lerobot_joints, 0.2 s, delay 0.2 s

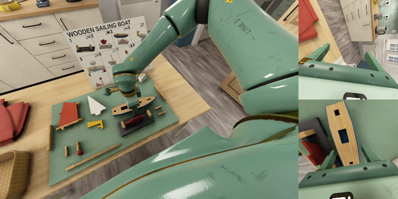R joints 118 15 -128 111 -102 63 166, 425 -65 41, 0 0 -100, 100 -7 0, 79. L joints 85 29 -2 90 90 -147 121, 635 397 429, 76 -1 -65, 55 -50 66, 110. Torso joints 248. Base. Camera 167 -30 488, 48 -24 -84, -44 -90 0
{"right_j1.pos": 118.3, "right_j2.pos": 14.6, "right_j3.pos": -127.6, "right_j4.pos": 111.0, "right_j5.pos": -102.4, "right_j6.pos": 63.2, "right_j7.pos": 166.3, "right_grip.pos": 71, "left_j1.pos": 85.3, "left_j2.pos": 29.0, "left_j3.pos": -2.1, "left_j4.pos": 89.6, "left_j5.pos": 89.8, "left_j6.pos": -147.3, "left_j7.pos": 121.4, "left_grip.pos": 100, "t1.pos": 248.5, "forward.pos": 0.0, "left.pos": 0.0, "turn_left.pos": 0.0}

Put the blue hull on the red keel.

{"right_j1.pos": 118.5, "right_j2.pos": 14.7, "right_j3.pos": -127.5, "right_j4.pos": 111.2, "right_j5.pos": -102.3, "right_j6.pos": 63.3, "right_j7.pos": 165.7, "right_grip.pos": 43, "left_j1.pos": 85.4, "left_j2.pos": 29.0, "left_j3.pos": -2.1, "left_j4.pos": 89.6, "left_j5.pos": 89.8, "left_j6.pos": -147.3, "left_j7.pos": 121.4, "left_grip.pos": 100, "t1.pos": 248.5, "forward.pos": 0.0, "left.pos": 0.0, "turn_left.pos": 0.0}
